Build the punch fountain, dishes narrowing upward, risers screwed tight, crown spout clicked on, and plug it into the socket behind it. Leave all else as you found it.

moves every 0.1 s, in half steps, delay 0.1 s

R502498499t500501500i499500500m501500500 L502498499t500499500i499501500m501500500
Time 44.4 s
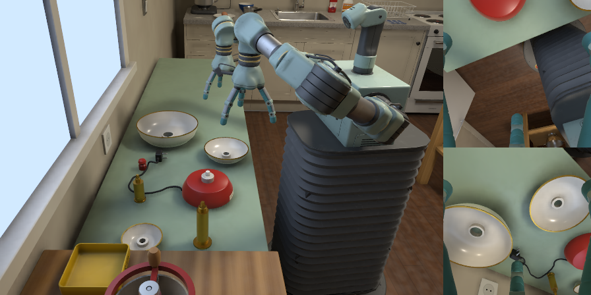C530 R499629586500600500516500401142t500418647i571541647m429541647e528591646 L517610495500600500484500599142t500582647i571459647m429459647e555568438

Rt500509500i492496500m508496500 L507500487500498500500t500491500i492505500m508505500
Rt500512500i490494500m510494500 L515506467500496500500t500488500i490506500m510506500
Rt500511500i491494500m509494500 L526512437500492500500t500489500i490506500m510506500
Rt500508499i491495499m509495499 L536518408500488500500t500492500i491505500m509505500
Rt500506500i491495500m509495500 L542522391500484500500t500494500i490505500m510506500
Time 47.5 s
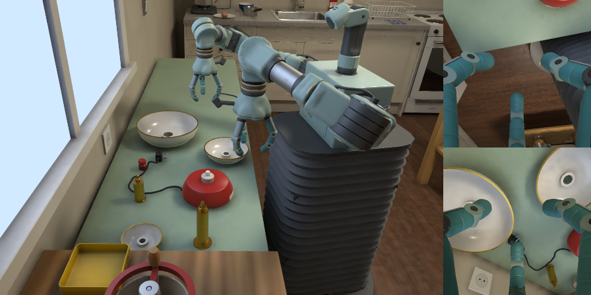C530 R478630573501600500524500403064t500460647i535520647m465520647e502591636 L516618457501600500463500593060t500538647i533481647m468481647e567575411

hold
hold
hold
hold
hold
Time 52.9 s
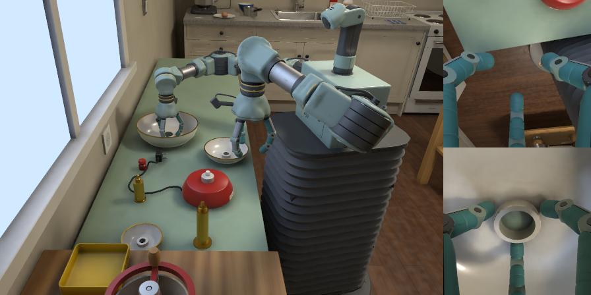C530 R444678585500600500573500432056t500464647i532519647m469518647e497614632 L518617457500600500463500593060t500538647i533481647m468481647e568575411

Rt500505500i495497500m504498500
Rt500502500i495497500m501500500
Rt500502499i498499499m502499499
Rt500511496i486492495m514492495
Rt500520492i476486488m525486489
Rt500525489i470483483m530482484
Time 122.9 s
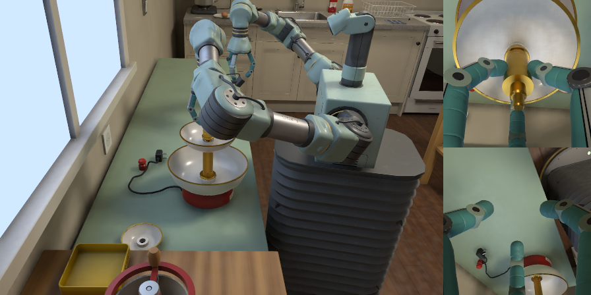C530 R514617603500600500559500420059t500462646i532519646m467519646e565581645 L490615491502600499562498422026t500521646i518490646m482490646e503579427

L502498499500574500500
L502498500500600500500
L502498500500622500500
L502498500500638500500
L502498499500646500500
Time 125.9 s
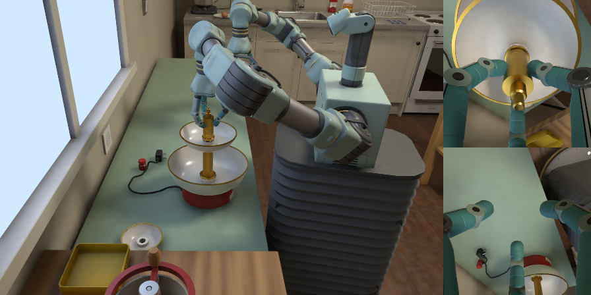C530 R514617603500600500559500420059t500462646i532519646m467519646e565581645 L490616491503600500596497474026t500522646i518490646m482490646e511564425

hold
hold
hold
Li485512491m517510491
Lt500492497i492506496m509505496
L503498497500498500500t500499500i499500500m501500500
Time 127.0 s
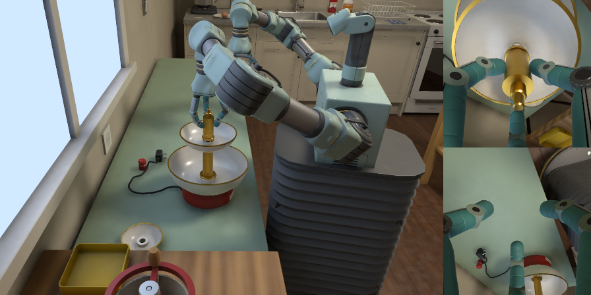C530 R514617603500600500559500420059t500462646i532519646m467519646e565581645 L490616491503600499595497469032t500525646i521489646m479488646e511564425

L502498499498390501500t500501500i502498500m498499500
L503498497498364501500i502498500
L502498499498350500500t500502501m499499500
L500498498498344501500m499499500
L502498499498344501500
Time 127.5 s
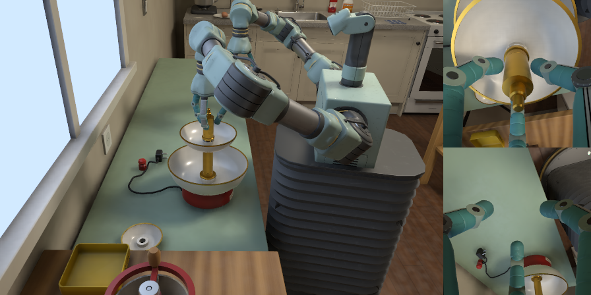C530 R514617603500600500559500420059t500462646i532519646m467519646e565581645 L490616491502600500591498541037t500526646i523487646m477487646e511565425

L503496497496342501500i501500500
L503496497498342501500
L502498499498342501500
L502498499498342501500
L502498499498344500500
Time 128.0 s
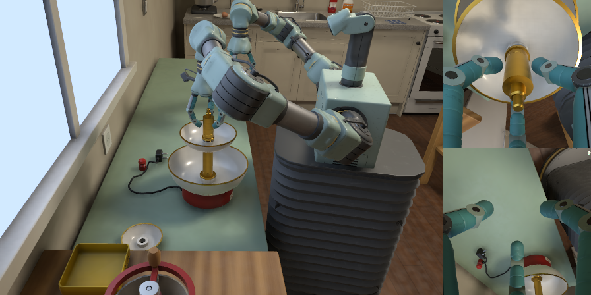C530 R514617603500600500559500420059t500462646i532519646m467519646e565581645 L490616491502600500494500600038t500527646i524487647m476487646e509568425

L502498499498344501500
L502498499500342502500
L504498499500342502500
L505498497500342500500
L502498499500342500500
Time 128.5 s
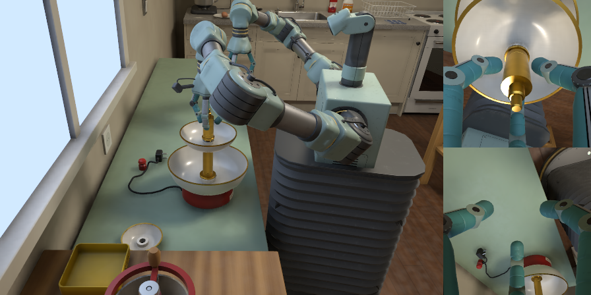C530 R514617603500600500559500420059t500462646i532519646m467519646e565581645 L490616491501600500409501541039t500527646i524487647m476487646e508570424

L502498499500342500500
L502498499498342500500
L502498499498344500500
L502498499500344500500
L502498499500344500500
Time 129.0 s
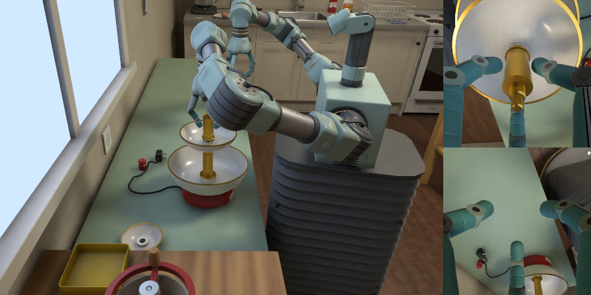C530 R514617603500600500559500420059t500462646i532519646m467519646e565581645 L490616491501600500422501438039t500527646i524487647m476487646e506573425

L502498499500342500500
L502498499500342500500
L502498499500342500500
L502498499500354500500
L502498499500374500500
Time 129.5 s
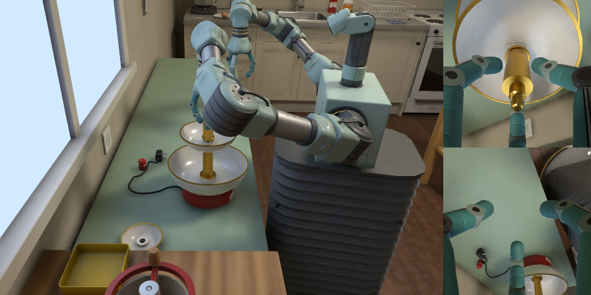C530 R514617603500600500559500420059t500462646i532519646m467519646e565581645 L490616491500600500508500400039t500527646i524487647m476487646e505577425

L502498499500408500500
L502498499500446500500
L502498499
hold
hold
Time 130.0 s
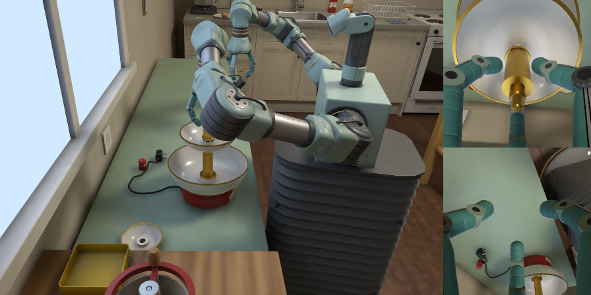C530 R514617603500600500559500420059t500462646i532519646m467519646e565581645 L490616491500600500564500423039t500527646i524487647m476487646e503579426

hold
L502498499500506500500t500496500i496502500m503501500
L502498499500514500500t500495500m504502500
L502498499500532500500i496502500
L502498499500554500500t500495500i496502500m504502500
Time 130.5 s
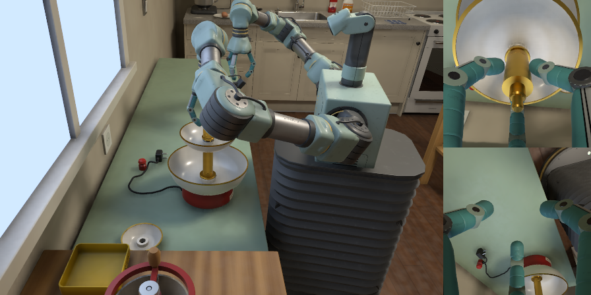C530 R514617603500600500559500420059t500462646i532519646m467519646e565581645 L490616491500600500559500419031t500523647i521488647m479488646e503579426

L502498499500586500500t500501500i496502500m504502500
L500498498500614500500t500501500i496502500m500499500
L500498498500634500500t500496499i497502499m504501499
L503498497502644500500t500489496i491506495m510505495
L503498497502648500500t500485494i487510492m515508493
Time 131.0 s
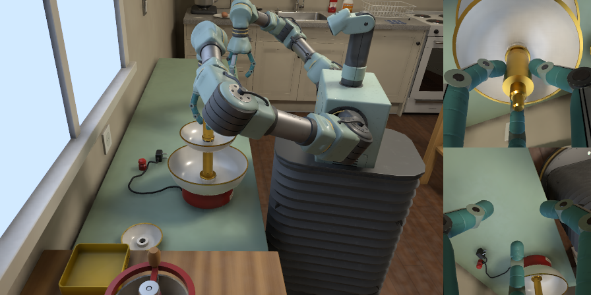C530 R514617603500600500559500420059t500462646i532519646m467519646e565581645 L490616491500600500488500401028t500523647i517488647m481489646e505575425

L503498497502648500500t500487495i489510493m512507494
L502498499500648502500t500487494i488512492m514509493
L502498499500648502500t500489495i490511493m512508494
L502498499500648502500t500488495i489511493m513508494
L502498499500648500500t500486494i487512492m514509493
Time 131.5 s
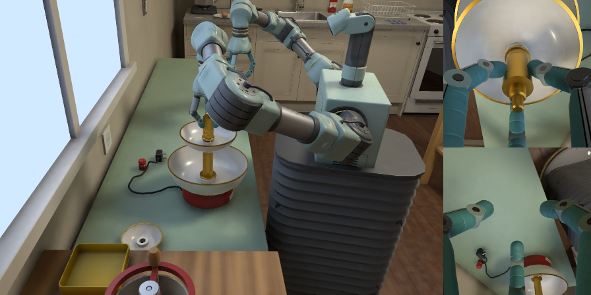C530 R514617603500600500559500420059t500462646i532519646m467519646e565581645 L490616491500600500409500459026t500522646i517489646m482489646e507572424

L502498499500648500500t500487495i489511493m512508494
L502498499500648500500
L502498499500648500500t500486494i487513492m514509493
L502498499500648500500t500487495i489512493m512508494
L500498498500648500500t500486494i487513492m513509493
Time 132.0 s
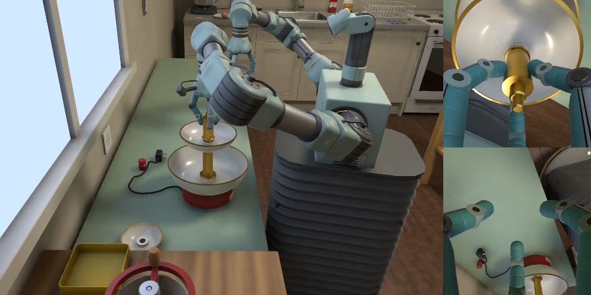C530 R514617603500600500559500420059t500462646i532519646m467519646e565581645 L490616491500600500412500548026t500522647i517489646m482489646e509569424

L500498498500650500500t500488495i490511494m510507495
L502498499502650500500t500486494i488512492m512509493
L502498499502648500500t500485493i486513491m514510492
L502498499501648502500t500483492i484514490m516511491
L502498499500648502500
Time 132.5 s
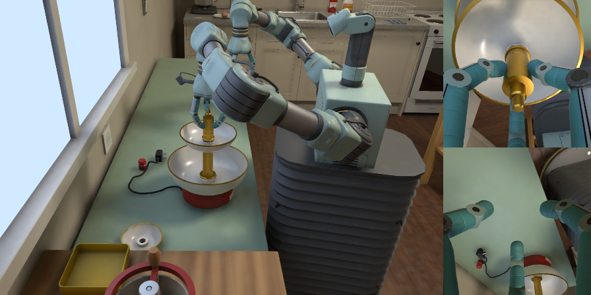C530 R514617603500600500559500420059t500462646i532519646m467519646e565581645 L490616491500600500506500600026t500522646i517489646m482489646e510567424

L502498500500648502500t500484493i485515490m515511491
L502498500500648500500t500488495i490512494m509508495
L502498500500648500500i489512493m510509494
L502498499500648500500t500486494i488514492m512510493
L504498499500648500500t500484493i486515491m515511492
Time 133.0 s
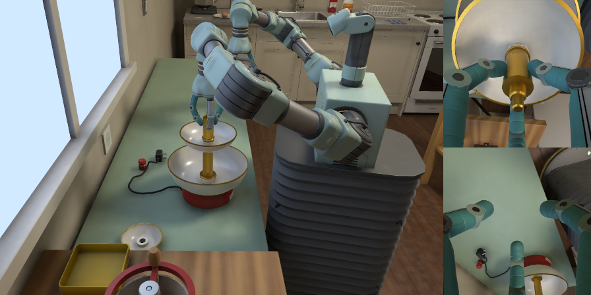C530 R514617603500600500559500420059t500462646i532519646m467519646e565581645 L490617491500600500588500547026t500522646i518489646m482490646e511565424

L504498499500646500500i485515490
L504498499500630502500
L504498499500608502500
L504496499500570500500
L502496499500538500500
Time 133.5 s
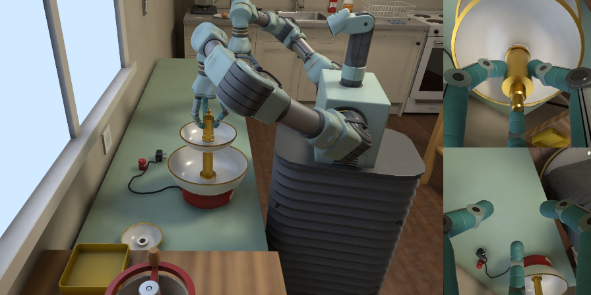C530 R514617603500600500559500420059t500462646i532519646m467519646e565581645 L490617491500600500595500469026t500522646i518489646m482489646e512564424

hold
hold
Lt500488495i491512494m509508495
hold
hold
Lt500487495
L504496499
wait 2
L504496499500498500500t500493497i495506497m504504498
L504496499500496500500t500501500i500501500m501500500
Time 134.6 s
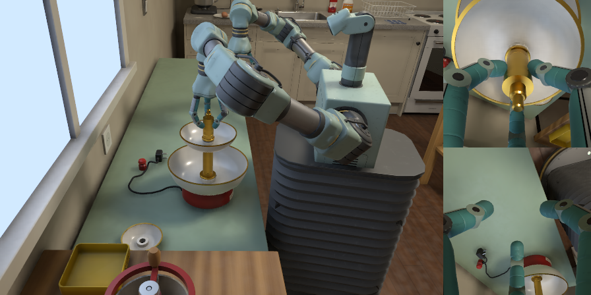C530 R514617603500600500559500420059t500462646i532519646m467519646e565581645 L490617491500600500591500459026t500522647i518489646m482489646e512564424

L504496499500490500500t500502500i501499500m499499500
L504496499500482500500t500503500i502499500m498499500
L502496499500464500500t500504500i503499500m497499500
L503498497502440500500i503499500m497499500
L501498496502406500500i503499500m497500499
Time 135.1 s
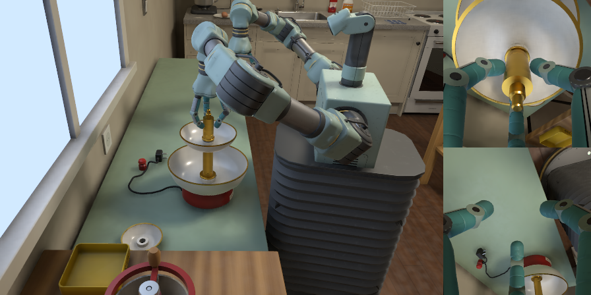C530 R514617603500600500559500420059t500462646i532519646m467519646e565581645 L490616491500600500596500471034t500526647i520488647m479487646e512564424

L501500496502376500500m499500500
L500498498500356500500i502499500m499500500
L502498499500346498500
L502498500500342498500
L502498499500342498500
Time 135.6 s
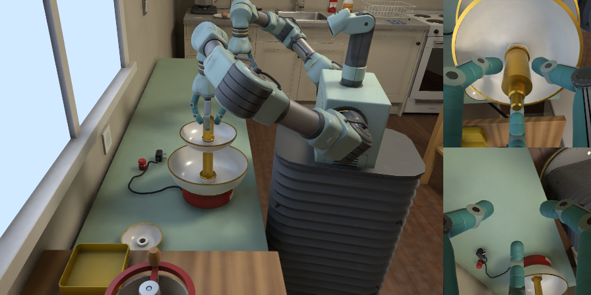C530 R514617603500600500559500420059t500462646i532519646m467519646e565581645 L490616491500600500583500556038t500527647i523486647m477487646e511565424

L502498499500342500500
L503498497500342500500
L502498499500342500500
L505498497500342500500
L504498499500342500500
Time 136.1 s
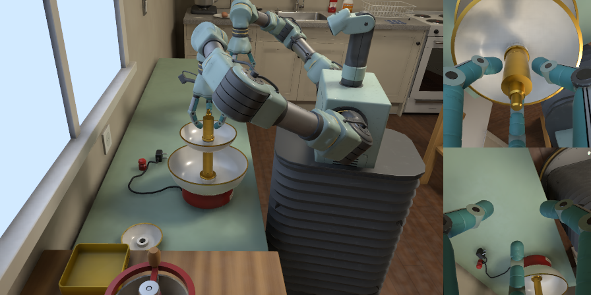C530 R514617603500600500559500420059t500462646i532519646m467519646e565581645 L490616491500600500477500597038t500527647i524486647m477487646e510568424

L502498499500342500500
L502498499500342500500
L502498499500342500500
L502498499500342500500
L502498499500342500500
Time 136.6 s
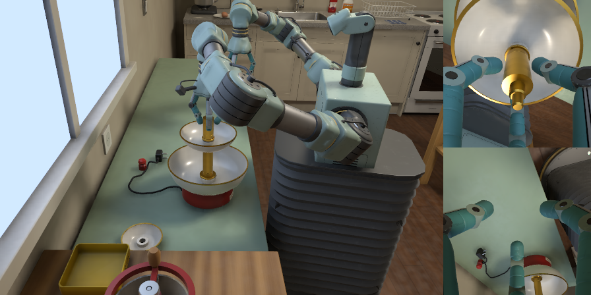C530 R514617603500600500559500420059t500462646i532519646m467519646e565581645 L490616491500600500406500535038t500527647i524486647m477487646e509570424

L502498499500342500500
L502498499500342500500
L504498499500342498500
L502498499500342500500
L502498499500342500500
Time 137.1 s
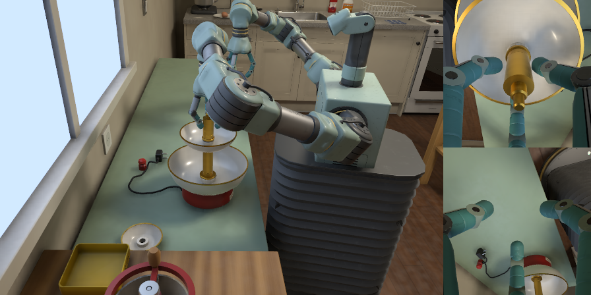C530 R514617603500600500559500420059t500462646i532519646m467519646e565581645 L491616491500600500434500425038t500527647i524486647m477487646e506573424

L502498499500342500500
L502498499502344500500
L502498499500346500500
L502498499500364500500
L502498499500388500500
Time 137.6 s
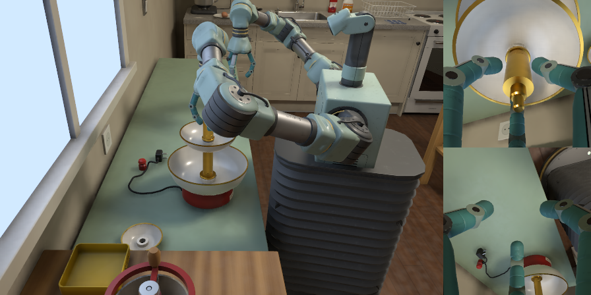C530 R514617603500600500559500420059t500462646i532519646m467519646e565581645 L491616491500600500525500403038t500527647i524486647m477487646e505577425

L502498499500428500500
hold
hold
hold
hold
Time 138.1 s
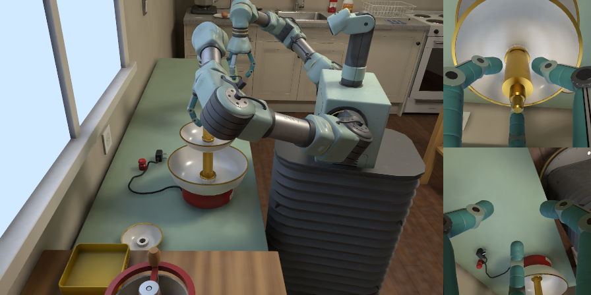C530 R514617603500600500559500420059t500462646i532519646m467519646e565581645 L491616491500600500562500421038t500527647i524486647m477487646e503579426

hold
L500498498502506500500t500494500i496503500m504502500
L500498498502514500500
L503498497502532500500t500494500i496503500
L503498497500552500500t500494500i495503500m499500500
L503498497500586500500t500499500i495502500
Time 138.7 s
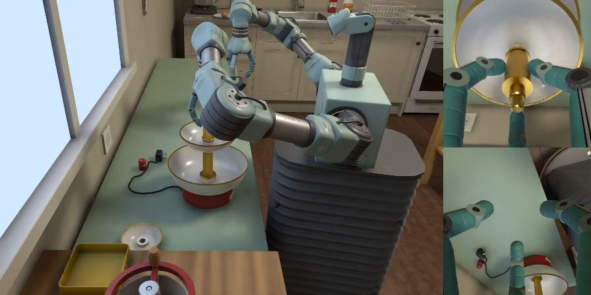C530 R514617603500600500559500420059t500462646i532519646m467519646e565581645 L490616491500600501553501415030t500522647i520489647m479488647e504579425

L502498499500614502500i498501500
L500498498500634502500t500493497i494504497m510504497
L501498496500642502500t500487494i489508493m515508494
L499498496500646500500i490508494m513507495
L500498498500648500500t500487494i488508493m513508494
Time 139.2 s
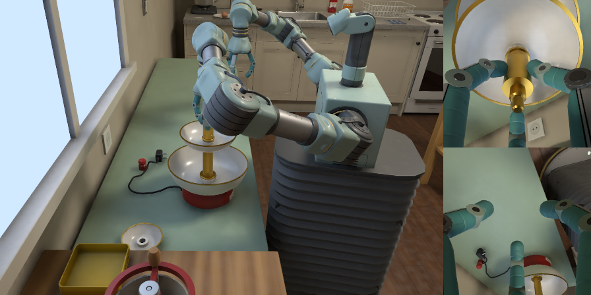C530 R514617603500600500559500420059t500462646i532519646m467519646e565581645 L490617491500600500465500406027t500521647i517490646m480488646e506575424

L500498498500648500500
L500498498500648502500t500486494i487510492m514510493
L500498500501648502500t500488495i489509494m512509494
L500498500501648502500t500487494i488509493m513509493
L500498500500648500500t500485493i486510492m515510492
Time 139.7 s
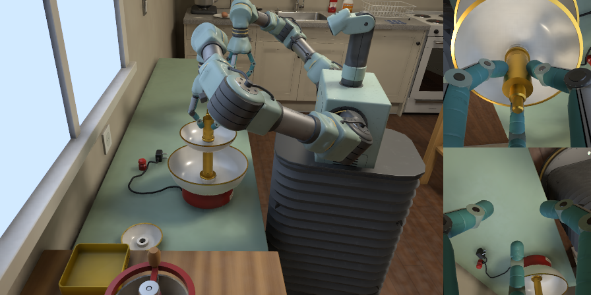C530 R514617603500600500559500420059t500462646i532519646m467519646e565581645 L490617491500600501402500481026t500520647i517490646m480488646e508571423

L500498500500648500500t500484493i484511491m517512492
L500498500500648502500t500483492i484512490m518512491
L502496500500648502500
L502498500500648502500
L502498500500648502500
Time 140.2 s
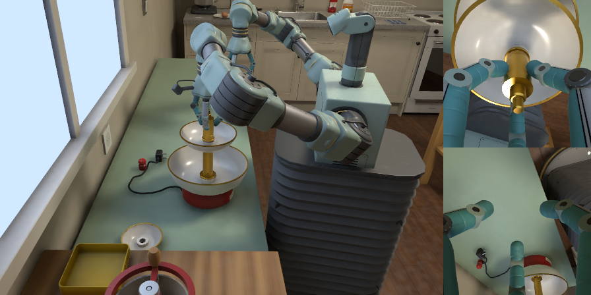C530 R514617603500600500559500420059t500462646i532519646m467519646e565581645 L490617491500600500433500574026t500520647i517490646m480489646e509569424

L502498500500648500500t500485494i485511492m515512492
L502498500500648500500t500487494i487509493m513511493
L504498501500646500500t500485494i485511492m515512492
L504498501502646500500t500483492i484512490m517513490
L504498501502648500500t500484493i486511492m515512492
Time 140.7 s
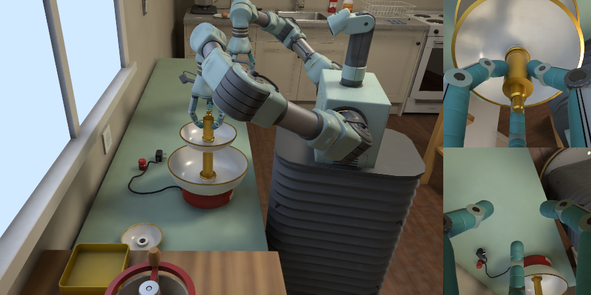C530 R514617603500600500559500420059t500462646i532519646m467519646e565581645 L490617491501600500528500596026t500520647i517490646m480489646e510567424

L504498499501648502500t500483492i484512490m517513491
L504498499500648502500
L506498500500648502500
L504498499500648500500t500488495i490509494m511510494
L505498497500644500500t500486494i488510493m513511493
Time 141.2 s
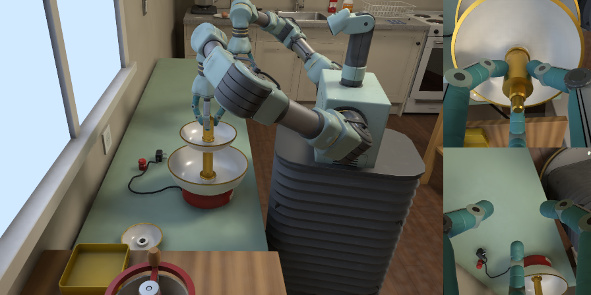C530 R514617603500600500559500420059t500462646i532519646m467519646e565581645 L490617492500600500593500536026t500520647i517491646m480489646e511565424

L505498497500628500500t500484493i486511492m515512492
L505498497500606500500t500483492i484512491m516513491
L505496497500570500500t500487494i490509494m511510494
L503496497502538500500
hold
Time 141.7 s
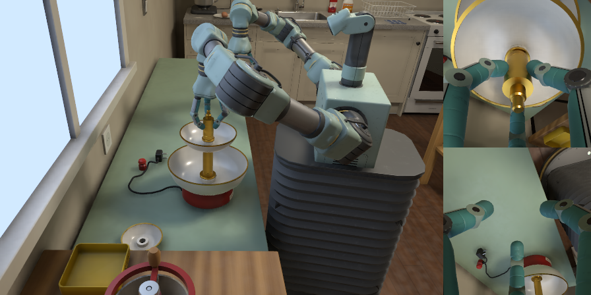C530 R514617603500600500559500420059t500462646i532519646m467519646e565581645 L490617491500600500592500461026t500521647i517491646m480489646e512564424

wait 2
L502498499500500500500
Lt500493497i495505497m505505497
L502496499500498500500t500500501i499500500m501500500
L502496499500494500500t500502500i501499500m499499500
L502498499500488500500t500503500i502499500m498499500
L502498499500474500500t500504499i503499500m497499500
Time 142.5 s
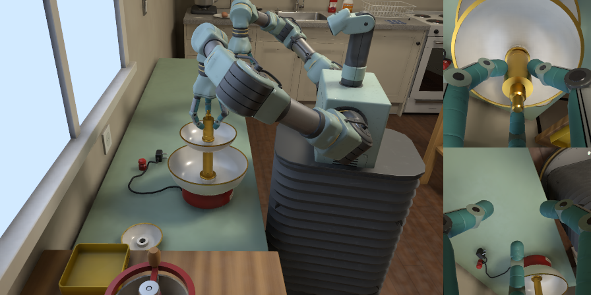C530 R514617603500600500559500420059t500462646i532519646m467519646e565581645 L490617491500600500591500459030t500523648i519489647m478487647e512564424

L502498499500452500500t500505500i505498500m496498500
L502498499500424500500t500504500i504497500m497498500
L502498499500396500500m500499500
L500498498500376500500m501500500
L501498496500366500500
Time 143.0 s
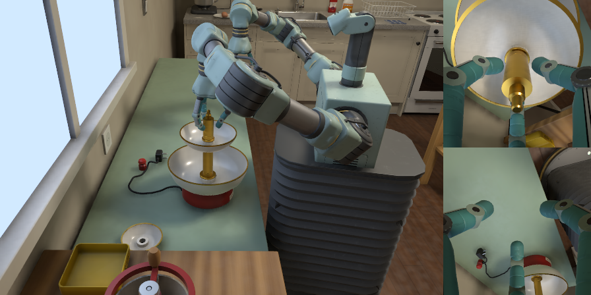C530 R514617603500600500559500420059t500462646i532519646m467519646e565581645 L490617492500600500600500495039t500528647i523487646m475486646e511565424

L501498496500360500500
L500498498500360500500
L502498499500358500500
L500498498500358500500
L501498496500358500500
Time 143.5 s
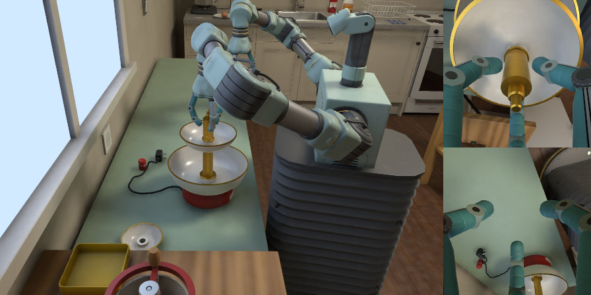C530 R514617603500600500559500420059t500462646i532519646m467519646e565581645 L490617491500600500562500578039t500528647i524486646m476486646e510566424

L501498496500358500500
L503498497500360500500
L503498497500360500500
L503498497500360500500
L501498496500358500500
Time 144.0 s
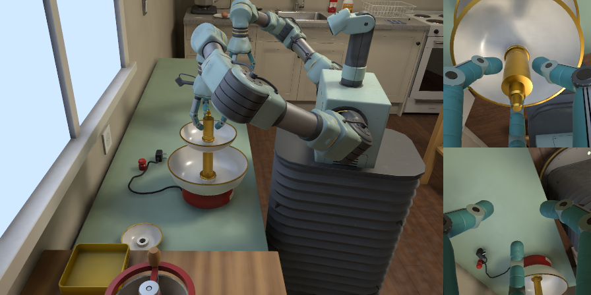C530 R514617603500600500559500420059t500462646i532519646m467519646e565581645 L490617491500600500470500595039t500528647i524486646m476486646e509568424

L503498497500358500500
L503498497500358500500
L502498499500368500500
L504498499500384500500
L504498499500412500500
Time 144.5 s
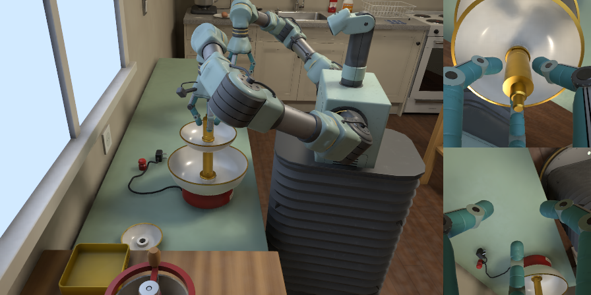C530 R514617603500600500559500420059t500462646i532519646m467519646e565581645 L490617491500600500402500520039t500528647i524486646m476486646e508571424

hold
L502498499500476500500
hold
hold
hold
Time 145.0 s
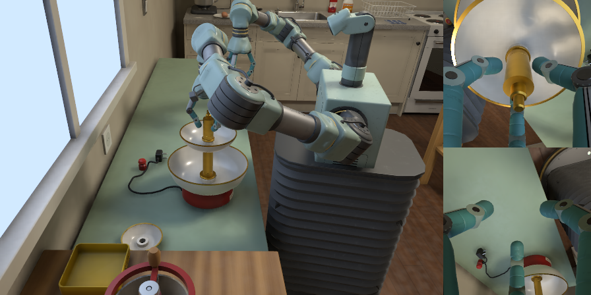C530 R514617603500600500559500420059t500462646i532519646m467519646e565581645 L490617491500600500401500489039t500528647i524486646m476486646e508572424

L502498499500506500500t500495499i497502500m503502500
L502498499500514500500t500494499i496503500m504502500
L502498499500532500500t500494500m504502500
L500498498500552500500t500495500i496502500m504502500
L500498498500580500500t500501500i496502500m504502500
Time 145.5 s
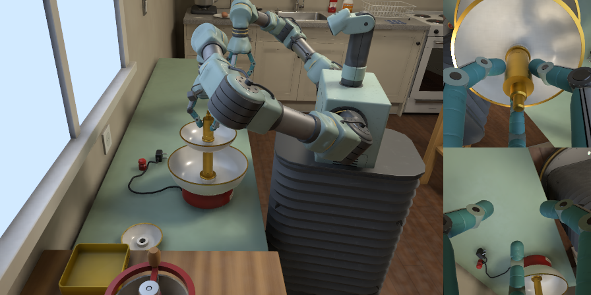C530 R514617603500600500559500420059t500462646i532519646m467519646e565581645 L490617491500600500400500499031t500523647i520489647m479488647e508571424

L502500499500604500500i496502500m500501500
L502502499500622502500t500499500i499500500m501501500
L500502498500628502500t500485494i486509492m516508492
L500504500500630500500t500476489i475516483m527514484
L500504500500632500500t500478490i477516485m524513486
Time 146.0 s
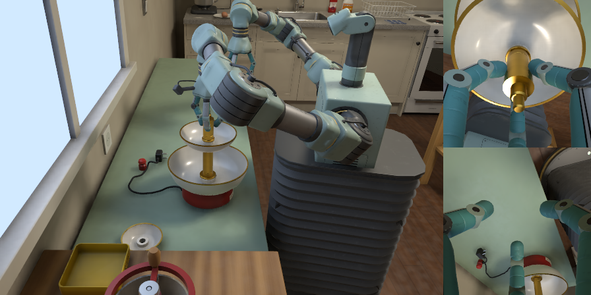C530 R514617603500600500559500420059t500462646i532519646m467519646e565581645 L490617491500600500426500567027t500522647i517488646m481490646e509570424

L500502500500632500500t500477488i475518482m526516483
L502504499500630500500t500476487i473519480m528517481
L502504500500616500500t500473485i470521477m531519477
L502504500500600500500t500471483i468522473m534520474
L502502500500578500500t500470482i466523472m535521472
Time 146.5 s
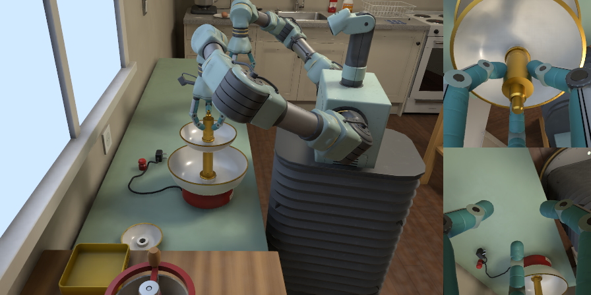C530 R514617603500600500559500420059t500462646i532519646m467519646e565581645 L490618491500600500511500599025t500521646i516488646m482489646e510568424

L502502499500558500500
L502502499500536500500
hold
hold
hold
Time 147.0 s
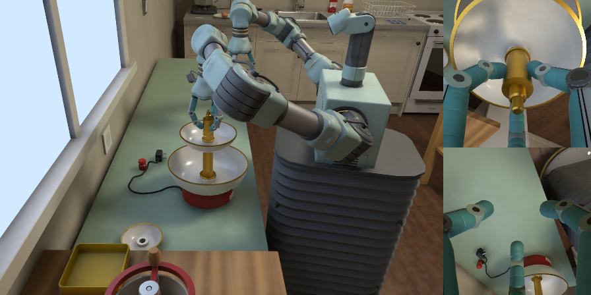C530 R514617603500600500559500420059t500462646i532519646m467519646e565581645 L490618491500600500537500593025t500520646i516488645m482489646e510567424

hold
L502504499500514500500
L502504499500530500500
L500504498500542500500
L500506498500546500500
L500506498500546500500
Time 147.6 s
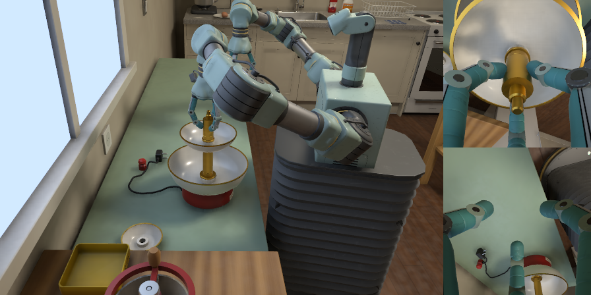C530 R514617603500600500559500420059t500462646i532519646m467519646e565581645 L490618491499600500548500588025t500520646i516488645m482489646e510567424

L500506498500546500500i468524472
L500506498498540500500
L500504498498532500500
L500504498500526500500
L500504498500522500500
